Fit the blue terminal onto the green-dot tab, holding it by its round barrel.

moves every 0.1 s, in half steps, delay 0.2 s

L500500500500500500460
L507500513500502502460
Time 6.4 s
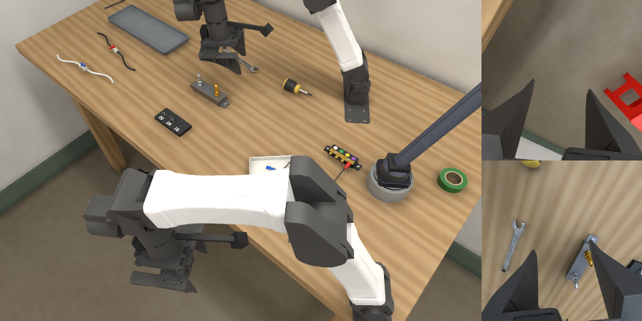C554 R488667457502600499486499401075 L468669310501600500486500401075

L517500532498508504460
L532502558498510504478
L544504583499512506500
L553506598500510504500
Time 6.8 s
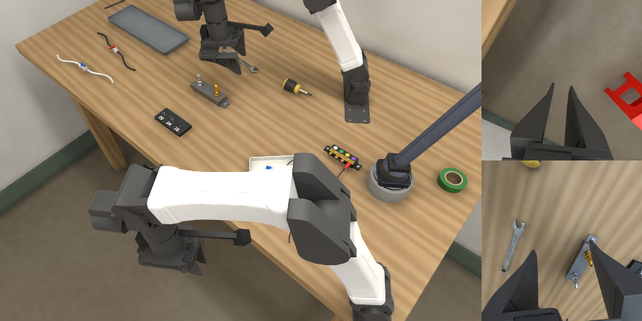C554 R488667457502600499486499401075 L470670314500600499483499401018

L558506602500510504500
L560508603500508504500
L562508605500508504500
L562510607500508504500
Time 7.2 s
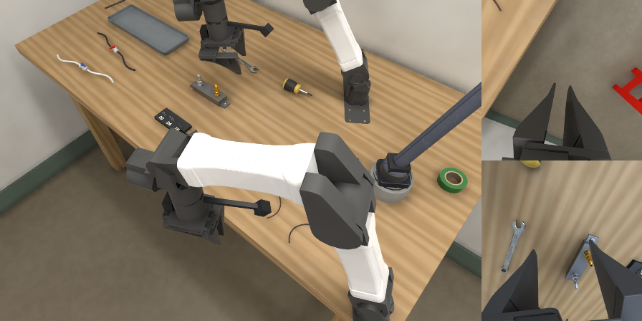C554 R488667457502600499486499401075 L479671332498600500477499403018

L560514606500508502500
L556514604500506502500
L554520604498506502500
L554522606500508502500
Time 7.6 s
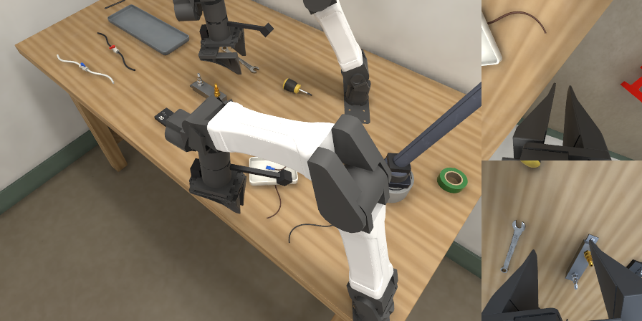C554 R488667457502600499486499401075 L490673350496600500473499404018

L553522608500508502500
L556522606500510504500
L555524608502510504500
L553528594502512504500
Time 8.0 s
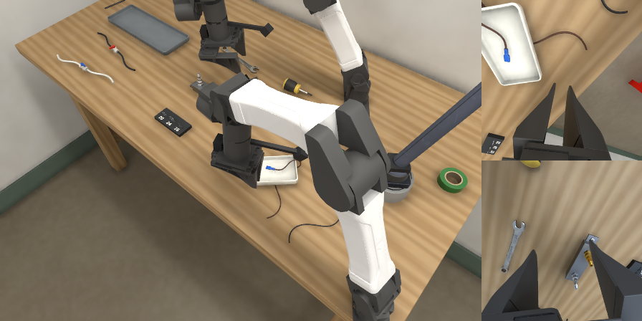C554 R488667457502600499486499401075 L499676368495600500469499405018

L545532575502512504500
L531526549502510502500
L518516526
hold
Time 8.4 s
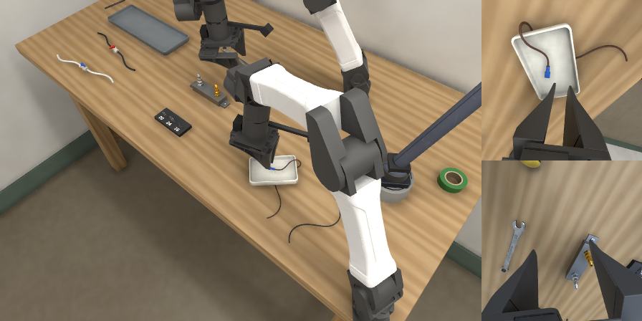C554 R488667457502600499486499401075 L507681382494600502462500407018

hold
L500506504
L509514509502496498500
L517524512503494494500
L515536508503492494500
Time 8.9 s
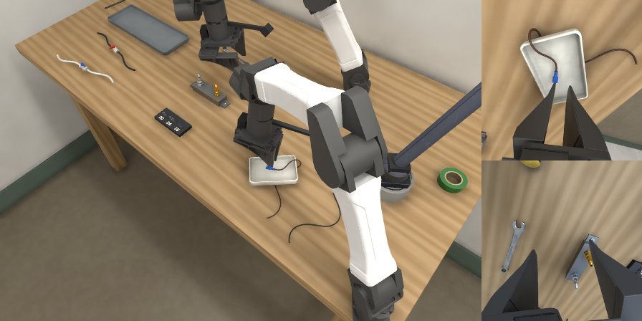C554 R488667457502600499486499401075 L508682383493600503462501408018

L508540501503490494500
L502538498502492496500
L502534500502494496500
L500528500
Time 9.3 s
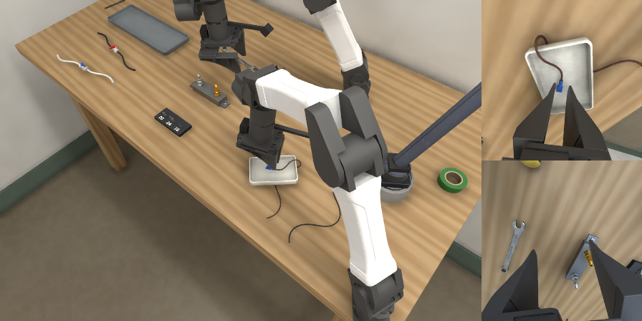C554 R488667457502600499486499401075 L510687384496600505466503406018

L498522498
L498520498
L498516498
L498514498
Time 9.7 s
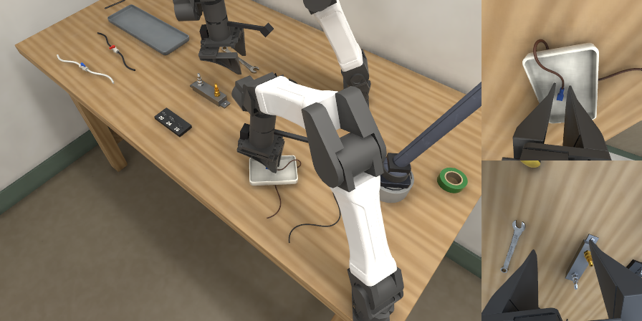C554 R488667457502600499486499401075 L510691384496600506468504406018

hold
hold
L500514496498500498482
hold
hold
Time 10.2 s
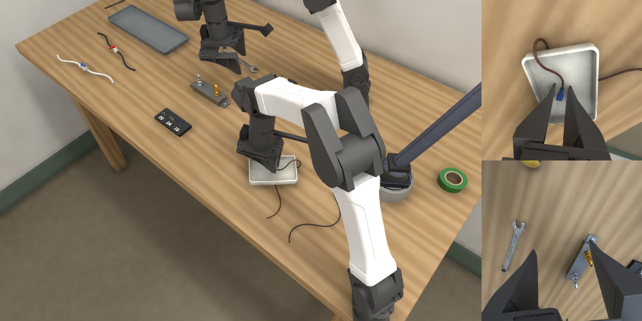C554 R488667457502600499486499401075 L510691384497600506468505405016

hold
hold
L500514496
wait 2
L506492501500506500500
L510472503502514500500
L512462503502526500500
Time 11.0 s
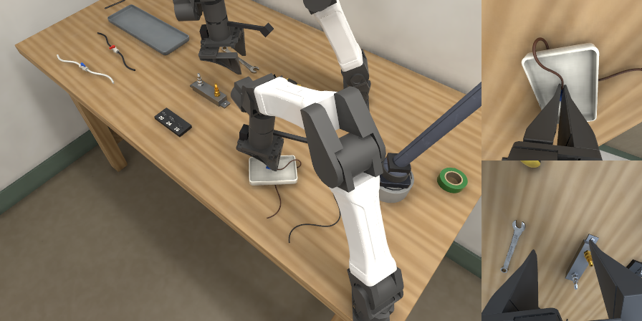C554 R488667457502600499486499401075 L510690385497600507467505406004

L513458507502538502500
L517460508504546502500
L521462506504548502500
L524468502504548500500
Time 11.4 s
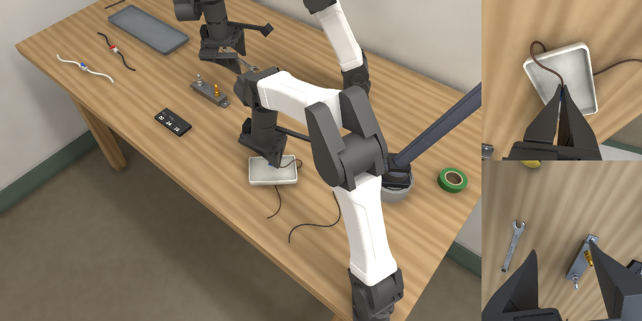C554 R488667457502600499486499401075 L512685385498600506450505414004

L526474501502546500500
L530478501502548500500
L534478499502548500500
L536480498500548500500
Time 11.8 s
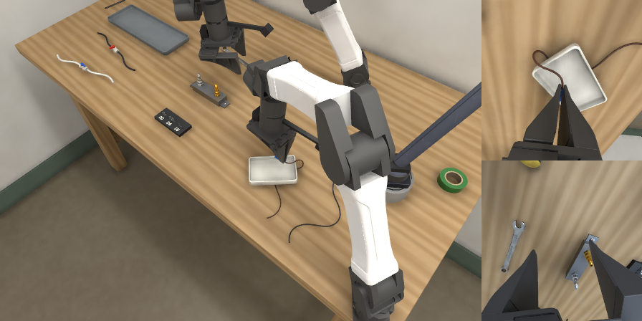C554 R488667457502600499486499401075 L516681385500600508428505431004

L539482496500546500500
L541484496500548500500
L541486496502548500500
L543490494502548500500
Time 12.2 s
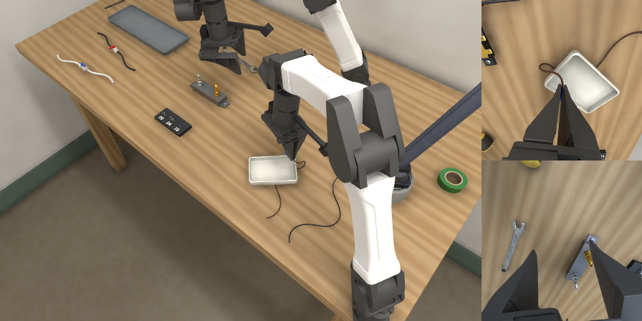C554 R488667457502600499486499401075 L523679384502600508410505457004

L543492492500546500500
L543494494500546500500
L543494496502548500500
L542494498502548500500
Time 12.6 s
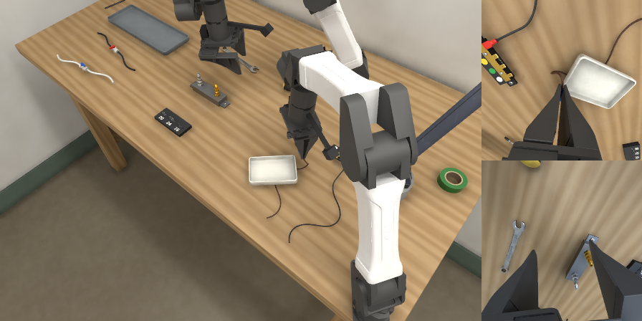C554 R488667457502600499486499401075 L529678384503600507402504479004

L542494498504548500500
L538496500504546500500
L539498496502548500500
L534500497502548500500
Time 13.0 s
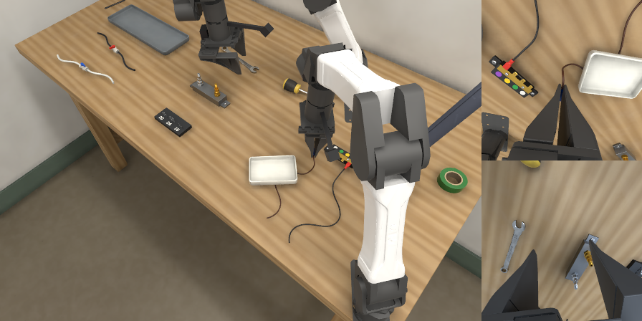C554 R488667457502600499486499401075 L536677384505600508400504508004

L532500499502548498500
L530502499504546498500
L528502501504546498500
L526504499504548500500
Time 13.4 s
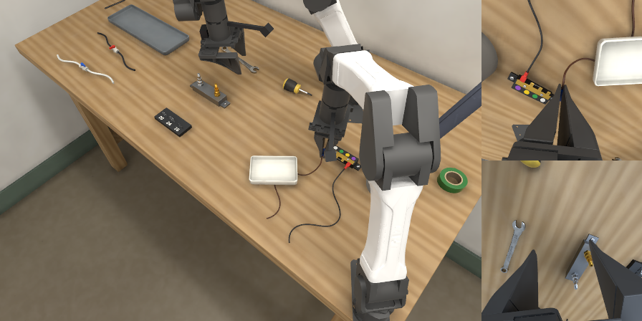C554 R488667457502600499486499401075 L541677383507599507406504535004

L524504500504546500500
L520506500502540500500
L514504501502532498500
L510502501502520498500
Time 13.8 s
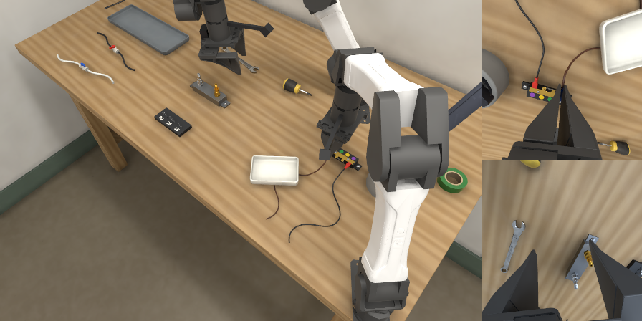C554 R488667457502600499486499401075 L545679383508599507419503558004

hold
hold
hold
L500508500504500496500
